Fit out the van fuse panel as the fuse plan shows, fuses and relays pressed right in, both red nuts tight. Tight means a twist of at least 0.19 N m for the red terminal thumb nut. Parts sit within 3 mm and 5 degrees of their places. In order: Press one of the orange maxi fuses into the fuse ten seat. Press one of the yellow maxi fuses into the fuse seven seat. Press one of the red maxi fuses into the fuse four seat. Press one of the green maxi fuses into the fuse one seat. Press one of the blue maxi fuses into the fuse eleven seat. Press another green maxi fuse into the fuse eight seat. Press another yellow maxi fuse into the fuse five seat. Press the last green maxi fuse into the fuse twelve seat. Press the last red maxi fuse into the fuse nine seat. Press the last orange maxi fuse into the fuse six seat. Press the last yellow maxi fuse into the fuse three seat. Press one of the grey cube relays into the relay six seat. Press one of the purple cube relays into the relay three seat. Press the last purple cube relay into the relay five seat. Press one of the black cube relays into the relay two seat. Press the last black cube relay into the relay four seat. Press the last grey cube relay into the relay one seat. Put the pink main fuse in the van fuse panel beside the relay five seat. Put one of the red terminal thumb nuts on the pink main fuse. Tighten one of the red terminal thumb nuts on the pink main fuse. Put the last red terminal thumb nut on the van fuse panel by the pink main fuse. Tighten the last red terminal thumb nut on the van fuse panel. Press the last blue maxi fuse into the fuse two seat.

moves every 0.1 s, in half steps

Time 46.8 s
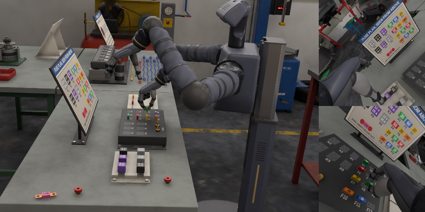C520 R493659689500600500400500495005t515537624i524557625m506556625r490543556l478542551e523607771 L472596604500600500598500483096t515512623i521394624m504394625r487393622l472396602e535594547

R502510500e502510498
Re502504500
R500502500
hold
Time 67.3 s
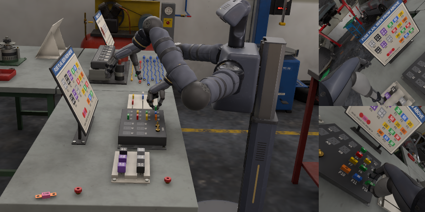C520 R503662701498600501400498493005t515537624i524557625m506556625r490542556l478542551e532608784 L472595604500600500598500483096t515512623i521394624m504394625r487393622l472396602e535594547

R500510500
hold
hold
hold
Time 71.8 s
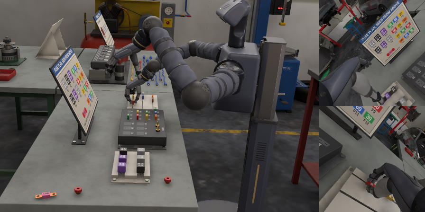C520 R473672747500600500400500494009t515534624i524558626m506559626r490540566l479539560e555607803 L472596604500600500598500483096t515512623i521394624m504394625r487393622l472396602e535593546

Rt500505500i500494500m500494500
R500496500t500501499i500497499m500499499
R502482500t500506498i499496498m500498498r500500499l500500499
R504464498t501511496i499495497m500496497r500500497l500500497
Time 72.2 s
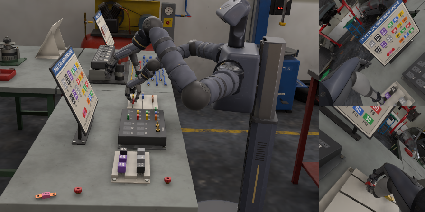C520 R473669747500600500400500494006t515535624i524555626m506556625r490540566l479539559e556607803 L472596604500600500598500483096t515512623i521394624m504394625r487393622l472396602e535593546

R510440481t501513496i499494498m500495498l501500497
R518428458r500500497
R531446429r500500497l501501498
R541474407m499494497r500500497l500500498
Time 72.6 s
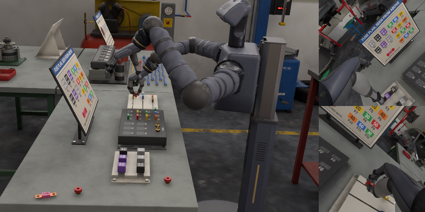C520 R478657735500600500400500494005t515536624i524555626m507557626r490540562l479540556e553602802 L472595604500600500598500483096t515512623i521394624m504394625r487393622l472396602e535593546

R544492399r500500497l500500498
R544498399500502500500r500500497l500500498e439500456
R544500399e434498448
R543500405t502511497r500501497l500501498
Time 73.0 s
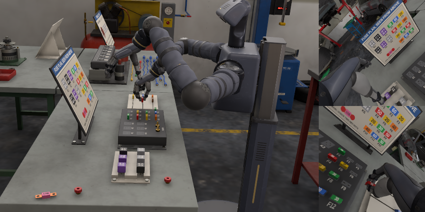C520 R487657713499600500400499495005t515536624i524555626m506556625r490540559l479540554e541602793 L472596604500600500598500483096t515512623i521394624m504394625r487393622l472396602e535593546

R536502420500500498500
R530504437
R520510458t502511496i498494497r499501499l500501498
R512512477
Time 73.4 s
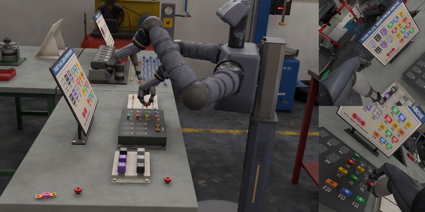C520 R492658701500600500400500495005t515536624i524555626m506556625r490541557l478541552e531604783 L472596604500600500598500483096t515512623i521394624m504394625r487393622l472396602e535594547

R505512491
R500510498r500502499
hold
hold
hold
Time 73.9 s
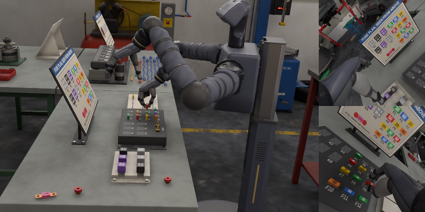C520 R492660700500600500400500495005t515536624i524556625m506556625r490543556l478542551e530605782 L472596604500600500598500483096t515512623i521394624m504394625r487393622l472396602e535594547

R500504500502504500500
R498510498502508500500
R500516496
R500516498
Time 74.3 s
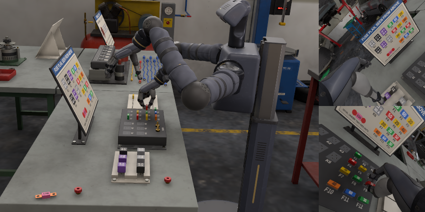C520 R492661700500600501400500498005t515536624i524556625m506556625r490543556l478542551e529606780 L472596604500600500598500483096t515512623i521394624m504394625r487393622l472396602e535594547

R500510500
hold
hold
hold
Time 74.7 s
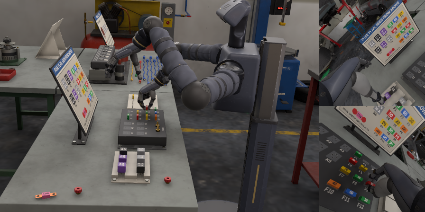C520 R492663700500600501400500499004t515536624i524555625m506556625r490543556l478542551e529607780 L472595604500600500598500483096t515512623i521394624m504394625r487393622l472396602e535594547

R500510500t503518493i498490496m499492496r500500501l500500501
R502518500t504528488i497485494m499487494
R502522502t504529487i497484494m499486493
R502522502r500500499
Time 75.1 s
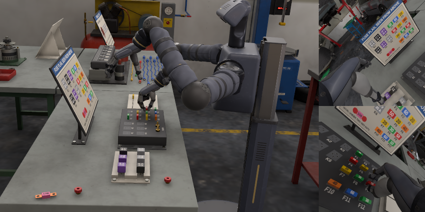C520 R492664700500600501400500499003t515537624i524555625m506556625r490543557l478542551e529608780 L472595604500600500598500483096t515512623i521394624m504394625r487393622l472396602e535594547

R502524502i496485493l501500499
R502526502m500487494
hold
hold
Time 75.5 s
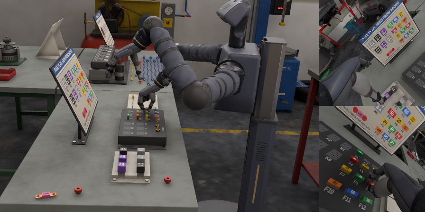C520 R492665700499600500400499499003t515537624i524554625m507555625r490543556l478542551e529609780 L473595604500600500598500483096t515512623i521394624m504394625r487393622l472396602e535594547

hold
R502506500t503522491i497489496m499490495
R502496500t501508498i499496499m499497499
R500494500t500499500i500501500m500501500
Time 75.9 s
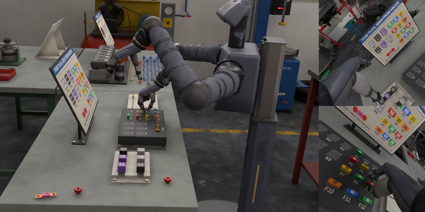C520 R492665700500600501400500499004t515536624i524555626m507556625r490543556l478542551e529608780 L472596604500600500598500483096t515512623i521394624m504394625r487393622l472396602e535594547

R500492500t500498500i500502500m500502500
R502478504t500497499i500503499m500503499
R501466514t500497499i500504499m500504499
R503466548t500494500i500508500m500507500r500498504l500499503
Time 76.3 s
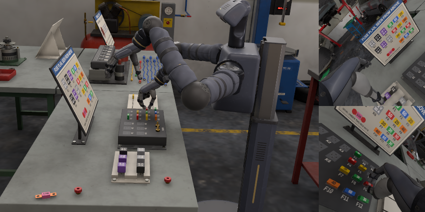C520 R492662701500600501400500498009t515534624i524558625m507558625r490543556l478542551e530606782 L472595604500600500598500483096t515512623i521394624m504394625r488393622l472396602e535594547

R506474582m500506501r500499504
R509484604t500497501r500498507l501498506
R509494612l500499503
R508498614500498500500m499501500r500500504
